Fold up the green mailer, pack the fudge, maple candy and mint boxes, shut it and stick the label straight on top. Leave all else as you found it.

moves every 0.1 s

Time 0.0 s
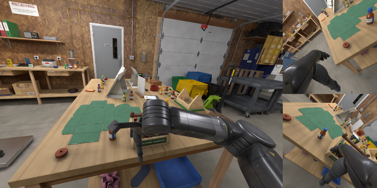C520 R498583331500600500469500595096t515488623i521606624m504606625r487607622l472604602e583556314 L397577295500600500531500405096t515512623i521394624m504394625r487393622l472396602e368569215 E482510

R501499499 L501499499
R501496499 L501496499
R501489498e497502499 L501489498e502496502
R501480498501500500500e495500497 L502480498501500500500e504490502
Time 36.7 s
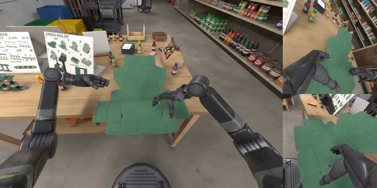C548 R529617327484594470432511572096t515488623i521606624m504606625r487607622l472604602e602603276 L444600356590528467481459411096t515512623i521394624m504393625r487393622l472395602e403606278 E500546

R541483486478518510500 L513503486516517516500
R539485485478518510500 L512503486517517516500
R534490483478519510500 L513503485517517515500
R529495482479519511500 L513503484517516515500
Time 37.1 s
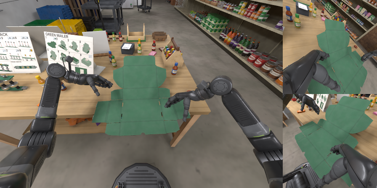C548 R542612320461578451449526582096t515488623i521605624m504606625r487607622l472604602e612600266 L449602350572555458467474409096t515512623i521394624m504393625r487393622l472395602e402605279 E500546

R524499480480520511500 L514503485516516515500
R520502479481520511500 L515504485516517515500
R518503478481520510500 L517505486516517515500
R517504477480520511500 L520506488517517514500
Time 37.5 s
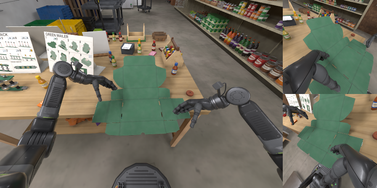C548 R549612312436556448468542585096t515488623i521606624m504606625r487607622l472604602e620598251 L454605345548577459450485414096t515512623i521394624m504393625r487393622l472395602e401604280 E500546

R516505477480520511500 L527507491517518512500
R516505477481520511500 L533508494517519511500
R516505477481520511500 L538510497517521510500
R517505476481521511500 L539511498516521510500
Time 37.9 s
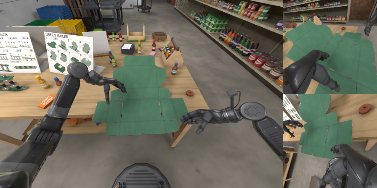C548 R555613303416532457483560578096t515488623i521606624m504606625r487607622l472604602e624596233 L466610344525592469430494429096t515512623i521394624m504393625r487393622l472395602e405604283 E500546

R516505475481520511500e495500452 L540511498516520509500
R515505475480520511500e490503452 L540511498517520509500
R513506475480520511500 L539512498517520509500
R511510477481519510500 L539513498516521509500
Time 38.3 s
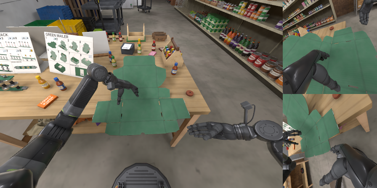C548 R561614295403509478493578563096t515488623i521606624m504606625r487607622l472604602e621596213 L482615344505599486414497450096t515512623i521394624m504393625r487393622l472395602e413604288 E500546

R501523484485515507500 L540518499514521507500
R489535494490510503500 L540523502511520505500
R471535504495504500500 L534529504507516503500
R458526510 L525531505503512501500
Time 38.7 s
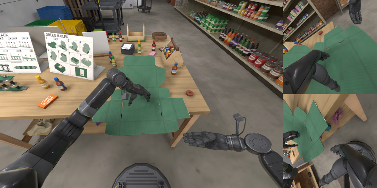C548 R554626293401503489496585553096t515488623i521606624m504606625r487607622l472604602e615599206 L496625345496600499404496473096t515512623i521394624m504393625r487393622l472395602e422605292 E500546

R448513513 L513529504500507500500
R448503511 L505523502500503499500
R464498507 L500514500
R485498503
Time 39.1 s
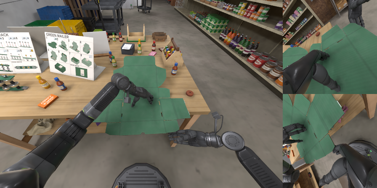C548 R538629297401503489496585553096t515488623i521606624m504606625r487607622l472604602e613606214 L500630347500600501403500477096t515512623i521394624m504395623r487393622l472395602e426607291 E500546

R498500502 Lm500498502
R500500502500500499500
R500500502 Lm500497503
hold
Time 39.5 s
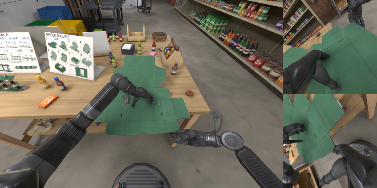C548 R538629297401504489497585553096t515488623i521606624m504606625r487607622l472604602e613606215 L500630347501600502403501477096t515512623i521394624m504396625r487393622l472395602e425607291 E500546

hold
Lm499495502
hold
R495498501
R486496501 Lm499494501
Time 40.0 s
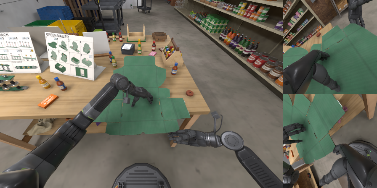C548 R538628297401504489497585553096t515488623i521606624m504606625r487607622l472604602e613606215 L499630347501600502403502477096t515512623i521394624m504396626r487393622l472395602e425607291 E500546

R479492500 Lm499494500
R479488499499500501500 Lm499493500
R484483499500501502500
R493478500500501503500 Lm498493500
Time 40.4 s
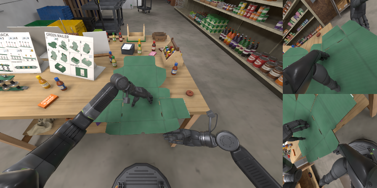C548 R530624296401503489497585553096t515488623i521606624m504606625r487607622l472604602e612608217 L499630347501600502403502477096t515512623i521394624m505395626r487393622l472395602e425607291 E500546

R499476502500502503500 Lm498492500
R500475505499503503500
R499475510500504503500e499502504 Lm498492499
R498476514500505502500i501496501
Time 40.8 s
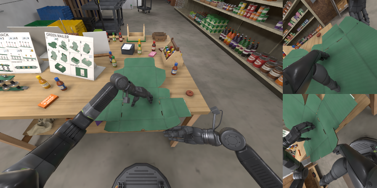C548 R530615298400499493496585552096t515488623i519609623m504606625r487607622l472604602e613607218 L499629347501600502403502477096t515513623i521394624m504395626r487393622l472395602e425607291 E500546

R497479518501506500500i502494502 Lm498491499
R496482522501505498500i503494502 Lm500493500
R495484526501504497500i503494502 Lt502497501
R495487528500502495500i504495502 Lm501496500
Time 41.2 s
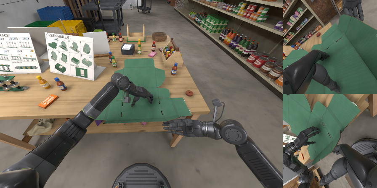C548 R529608305400501500501585552096t515488623i518602624m504606625r487607622l472604602e613609226 L499629348500600502403500477096t514514622i521394624m502391625r487393622l472395602e425607292 E500546

R495491529498501495500i504494502
R496494529496500495500i505494502 Lt502497501m501498501
R496497530493499496500i505493502 Lm501499501
R497500530489499496500i505496501 Lt501497501i500501500m502501502
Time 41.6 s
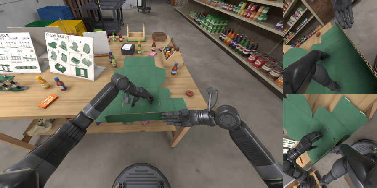C548 R527605315400507500506588547096t515488623i521595627m504606625r487607622l472604602e613609241 L499630347500600502403501477096t516512623i521394624m503388624r487393622l472395602e425607291 E500546

R498501524490499497500 Lm502503502
R499500514 Lm502504502
R500498500502500501500 Li500497499m502505502
R501494486510501502500 Lt500499500m502506502
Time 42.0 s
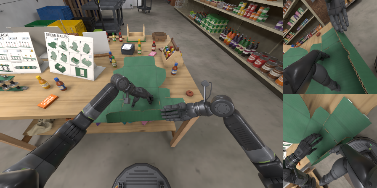C548 R527605319400509498508592539096t515488623i522592627m504606625r487607622l472604602e612608249 L500630347501600502403501477096t516512623i521397625m503388624r487393622l472395602e425607290 E500546

R502486477513501502500i501503500 Li500496498m502507502
R502475475512500502500 Li500496499m502508503
R501472483511495497500i498510498 Lm503509503
R498479493513488490500i498510497 Lm503510503
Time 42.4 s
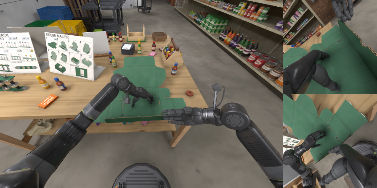C548 R527597311400509499507584554096t515488623i523597627m504606625r487607622l472604602e616606241 L499630347501600502403501477096t516512623i521393624m503388624r487393622l472395602e425607291 E500546

R496489501514482484500i498509497 Li501500500m503511503
R495496505515480482500 Lt500498500i500501500m503512503
R495500506515480482500 Lt500497500m503513503
R495502506515481482500 Li500501500m503514503
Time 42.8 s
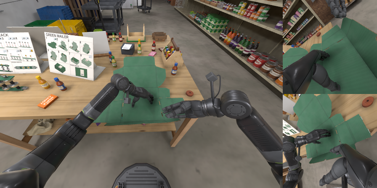C548 R526595310408533478508569571096t515488623i521601626m504606625r487607622l472604602e618600254 L500630347501600502403501477096t516511623i521394624m504389624r487393622l472395602e425607290 E500546

R494503505515481481500 Lt500497501
R493503505515481481500 Lm502515504
R493503505515480481500
R493503504515481482500 Lm503516504
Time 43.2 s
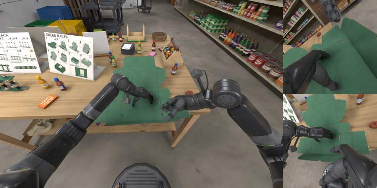C548 R525598312428560466503552586096t515488623i521601626m504606625r487607622l472604602e614597267 L500630347501600502403501477096t516510623i521394624m504390625r487393622l472395602e425607290 E500546

R493504504515481482500
R493506503515481482500 Lm503517503
R492507503515481481500 Lt499499500
R492508501516481481500 Lm502518503
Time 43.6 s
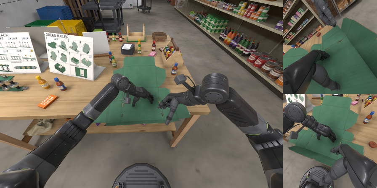C548 R523601313456583465489534594096t515488623i521601626m504606625r487607622l472604602e609594278 L500630347501600502403502477096t516509623i521394624m504391625r487393622l472395602e425607290 E500546

R492509501516481482500
R492511500516481482500 Lm502518503
R493514500517481482500 Lm502519503
R493518500517481482500 Lt500499500
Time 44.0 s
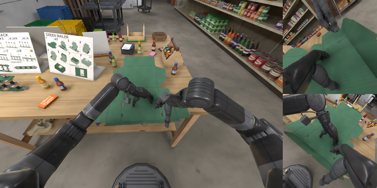C548 R522607314486597478470517594096t515488623i521601626m504606625r487607622l472604602e604592285 L500630347501600502403502477096t515509623i521394624m504391625r487393622l472395602e425607290 E500546

R494528500517485487500 Lm502520502
R496543500517491493500
R499542498513496499500 Lm502521502
R500525498
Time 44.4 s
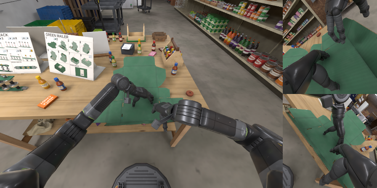C548 R521621314500600499458501591096t515488623i521601626m504607625r487607622l472604602e605597279 L500630347501600502403502477096t515509623i521394624m504392625r487393622l472395602e426607290 E500546

Lt500498500
R499500501500500500500
Lt501499501m502519503
hold
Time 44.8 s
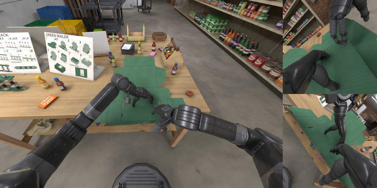C548 R521623314500600500457500590096t515488623i521601626m504607625r487607622l472604602e606597278 L500630347501600502403502477096t515508623i521394624m504393625r487393622l472395602e426607290 E500546

hold
Lt501499500
R498499500 Lt501500499
R497500501
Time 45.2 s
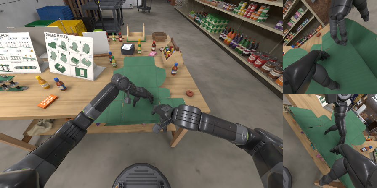C548 R521623314500600500457500590096t515488623i521601626m504607625r487607622l472604602e606597278 L500630347501600502403502477096t516508623i521394624m504394625r487393622l472395602e425607290 E500546

Lt501500500
hold
R499499500 Lt500499501
hold
hold
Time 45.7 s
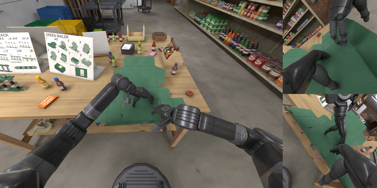C548 R521623315500600500457500590096t515488623i521601626m504607625r487607622l472604602e605598278 L500630347501600502403502477096t516507624i521394624m504394625r487393622l472395602e425607290 E500546

hold
hold
Lt500501499
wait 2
Lt499499500
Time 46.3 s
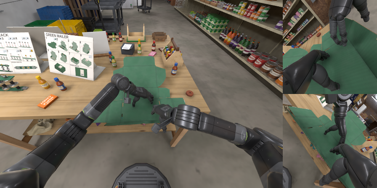C548 R521623315500600500457500590096t515488623i521601626m504607625r487607622l472604602e606598278 L500630347501600502403502477096t515508623i521394624m504394625r487393622l472395602e425607290 E500546

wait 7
Lm502518503
Lt500499501
hold
Lm502518502
hold
hold
Lt500501499
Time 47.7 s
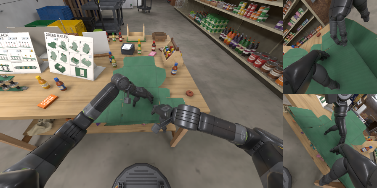C548 R521623315500600500457500590096t515488623i521601626m504607625r487607622l472604602e605598278 L500630347501600502403502477096t515507624i521394624m504394625r487393622l472395602e425607290 E500546

hold
Lm502517502
hold
Lt500503500
Lt500504500
hold
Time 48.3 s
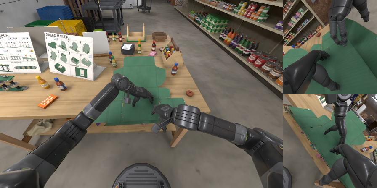C548 R521623315500600500457500590096t515488623i521601626m504607625r487607622l472604602e606598278 L500630347501600502403502477096t515511623i521394624m504394625r487393622l472395602e425607290 E500546

Lt500502500
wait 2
Lm502516502
R500500504501500500500
R501502511503500501500
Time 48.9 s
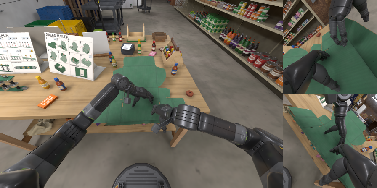C548 R521623315500600501457499590096t515488623i521601626m504607625r487607622l472604602e606598278 L500630347501600502403502477096t515512623i521394624m504394625r487393622l472395602e425607290 E500546

R501504518505499502500
R500506521506499503500
R500506521506500503500
R500507521506500503500
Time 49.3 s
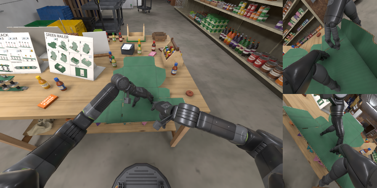C548 R521625323496600508457492590096t516486622i521601626m504607625r487607622l472604602e607598276 L500630347501600502403502477096t515512623i521394624m504394625r487393622l472395602e425607290 E500546

R499510519505500502500
R499515513503500501500t499502501 Lm502516502
R498520506502500501500t499503501
R499520502
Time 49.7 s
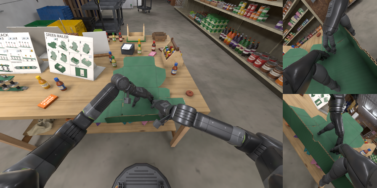C548 R521630328494599513457486589096t515487623i521601626m504607625r487607622l472604602e607600274 L500630347501600502403502477096t515512623i521394624m504394625r487393622l472395602e425607290 E500546

R499518500
hold
Ri500505498
Ri501505498
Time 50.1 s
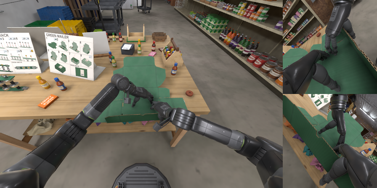C548 R521633329493599516457483589096t515489623i521602625m504608624r487607622l472604602e608601272 L500630347501600502403502477096t515512623i521394624m504394625r487393622l472395602e425607291 E500546

Ri501506498m500498501
Rm500498502 L494508498t500498501i500506502m502512502r500502500l500502501
Rt500499500i501506498 L493490497496499505500t500493501i500513501m501511500r500508500l500506503
Ri500501500 L490468495496497504500t500488501i500516501m501513500r500512500l500508504
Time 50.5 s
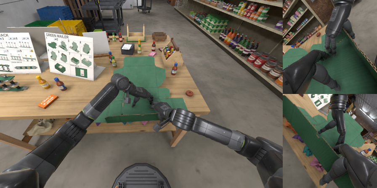C548 R521633328493598516457482589096t515489623i522608623m504607625r487607622l472604602e608601271 L499629346499600501403499476095t515510623i521401625m505399626r488396622l472398604e425607291 E500546

Ri500498501m501498502 L479456489494490500500t500486501i500512500m499510500r500512500
R500506500m501496502 L464459479492481496500m499510500r500512500l500504502e474501489
Rm501495502 L453469472490475494500i500505500m500505500r500510500l501507503
Rt500499500m501494502 L451473470490473493500t500497498m500505500r500505500l501509503
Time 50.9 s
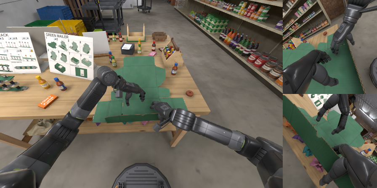C548 R521633328493598516457482589096t515488623i521606624m504609625r487607622l472604602e608601271 L488614339504600492410501456068t515496625i521413625m504412625r488412622l472406607e416606288 E500546

L452476471490473493500t500499500i500503500r500503500
Rm501493502 L454478472489472492500t501481499i499511499m500508499
L462486475490472490500t500497500i499500500m500502500
Rm501492501 L469493477491472489500t500491499i500503500m500503499
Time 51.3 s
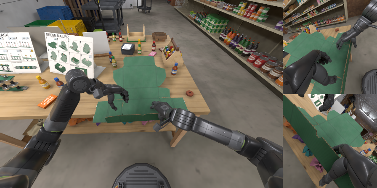C548 R521633329493598516457482589096t515487623i521606624m504609625r487607622l472604602e608601271 L471605327521597484433502426050t516485625i521421625m504418625r488415622l473413609e403609275 E500546

L475500479492472488500t499506500i500494501m500498501e485517457
Rm501492501 L479502481493472488500m500498500e491518455
Rt501501500m501491502 L482508483493472487500i500497500
L485513484493473488500
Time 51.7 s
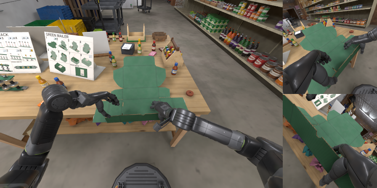C548 R521633329493598516457482589096t515488623i521606624m504609624r487607622l472604602e608601271 L463606319543590488467503406059t515490625i521416626m504416625r488415622l473413609e398616256 E500546

Ri499500500m501490502 L495530493494481491500
L505543504497490495500
Rm501489503 L503536516499496498500
L496518524
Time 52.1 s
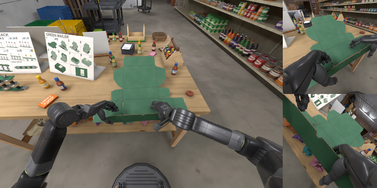C548 R521633329493598516457482589096t516488623i521606624m504609625r487607622l472604602e608601271 L463619320553584492485500401060t515490625i521416625m504415625r488415622l473413609e402622242 E500546

Rm501488503 L493502530
Rt499501500 L498499531
Rm501488502 L507499530
Rt499502500m501487502 L514499528
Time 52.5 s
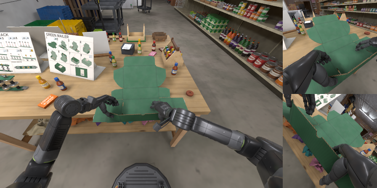C548 R521633329493598517457482589096t515489623i521606624m504608625r487607622l472604602e608601271 L462620331553585492485500401063t515493625i521416625m504415625r488415622l473413609e404621251 E500546

L521499523t500497500
Rt500502500 L526499517t500496500e522504521
Rm501487502 L529500508t501495500
Rt501502501 L530500500
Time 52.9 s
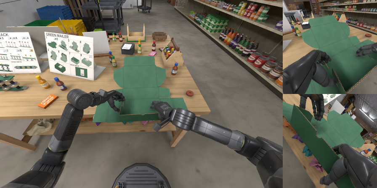C548 R521633329493598517457482589096t515491623i521606624m504607625r487607622l472604602e608601271 L471619338553585492485500401061t513492624i521416625m504415625r488415622l473413609e411622259 E500546

Rt500501500m501487502 L529500491t502496500
L526500486t502498500
Rm501486502 L517500488t502499500
Lt502501500
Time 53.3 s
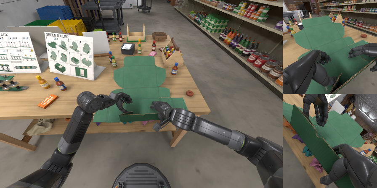C548 R521633329493598517457482589096t515492623i521606624m504608625r487607622l472604602e608601271 L481619334553585493485501401057t514488624i521416625m504415625r488415622l473413609e416624259 E500546

Lt502502500
hold
Lt502503500
Rt501500500m501485501
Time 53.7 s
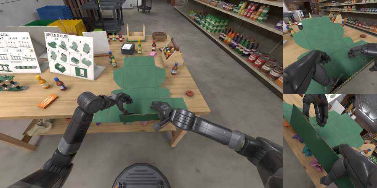C548 R521633329493598517457482589096t515492623i521606624m504607625r487607622l472604602e608601271 L481619333553585493485501401058t516488624i521416625m504415625r488415622l473413609e417624259 E500546

Lt501503500
Rm501485502 Lt501503500
Lt500503500
Lt500503500
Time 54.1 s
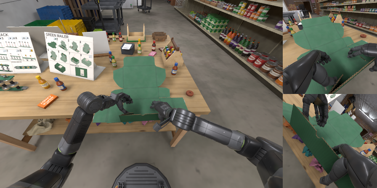C548 R521633329493598517457482589096t516492623i521606624m504607625r487607622l472604602e608601271 L481619333553585493485501401059t516490624i521416625m504415625r488415622l473413609e416624259 E500546

Rt499500500
Lt499503500
hold
Rm500485502
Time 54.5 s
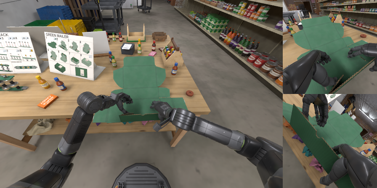C548 R521633329493598517457482589096t516492623i521606624m504607625r487607622l472604602e608601271 L481619333553585493485501401061t516491624i521416625m504415625r488415622l473413609e416624259 E500546

hold
Lt499502500
Rm501484502
hold
Rm501484503 L500500500
Lt500501500
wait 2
Lt499500500
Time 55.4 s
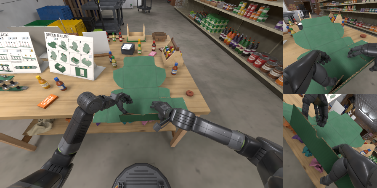C548 R521633329492598517457481588096t516492623i521606624m504606626r487607622l472604602e608601271 L481619333553585493485501401061t515492624i521416625m504415625r488415622l473413609e416624259 E500546

Lt500500499
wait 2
Rm501484502 Lt500501500
Lt500501501
L499499501
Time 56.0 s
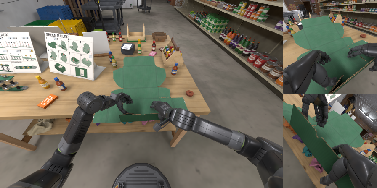C548 R521633329492598517457481588096t516492623i521606624m504606626r487607622l472604602e608601271 L481619333553585493485501401060t515491624i521416625m504415625r488415622l473413609e416624259 E500546

L488493508
Rm501484501 L474485517t501501500
L461477517499499501500
L458474511498499501500
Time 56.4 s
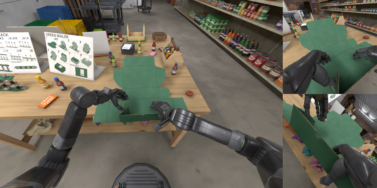C548 R521633329492598517457481588096t516492623i521606624m504606625r487607622l472604602e608601271 L473615338552585492486500401061t515491624i521416625m504415625r488415622l473413609e412621263 E500546

L461479517494497505500t500499500
Rm500485502 L468489531489495510500
L475497543484494513500
L479502549482493515500
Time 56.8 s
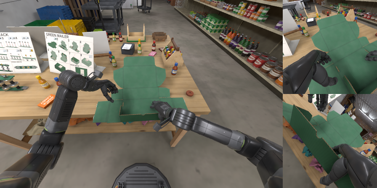C548 R521633329492598517457482588096t515492623i521606624m504606625r487607622l472604602e608601271 L459609348544588483492485401060t515491624i521416625m504415625r488415622l473413609e407611276 E500546

L482507548483493515500
Rm501486502 L483512545484493515500
L487526532489495510500
L494539516495497506500
